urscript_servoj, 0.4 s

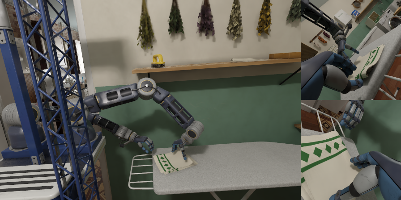R joints 74 74 -30 73 -119 -80 21, 275 -641 932, 2 2 -100, 84 54 3, 81, tips 12 -10 103, 17 87 105, 3 90 105, -11 90 102. L joints -19 106 70 87 27 5 -134, 339 -469 930, -25 -53 -81, 36 72 -59, 23, tips 12 -22 104, 18 -57 105, 3 -57 105, -10 -57 102. Torso joints 715. Camera -562 -507 1470, 97 1 -24, -1 -100 -7
servoj([1.3002, 1.2867, -0.5252, 1.2674, -2.0709, -1.3970, 0.3711]) # right
rq_move(0) # right
set_thumb([0.012, -0.010, 0.103]) # right
set_index([0.017, 0.087, 0.105]) # right
set_middle([0.003, 0.090, 0.105]) # right
set_ring([-0.011, 0.090, 0.102]) # right
servoj([-0.3317, 1.8535, 1.2147, 1.5206, 0.4639, 0.0883, -2.3473]) # left
rq_move(184) # left
set_thumb([0.012, -0.022, 0.104]) # left
set_index([0.018, -0.057, 0.105]) # left
set_middle([0.003, -0.057, 0.105]) # left
set_ring([-0.010, -0.057, 0.102]) # left
set_torso([0.715])

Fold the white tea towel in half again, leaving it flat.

servoj([1.2937, 1.3410, -0.5094, 1.1831, -2.0517, -1.3956, 0.4185]) # right
set_thumb([0.012, -0.011, 0.103]) # right
set_index([0.018, 0.090, 0.104]) # right
set_middle([0.003, 0.089, 0.105]) # right
set_ring([-0.010, 0.090, 0.102]) # right
set_thumb([0.013, -0.022, 0.104]) # left
set_ring([-0.011, -0.057, 0.102]) # left
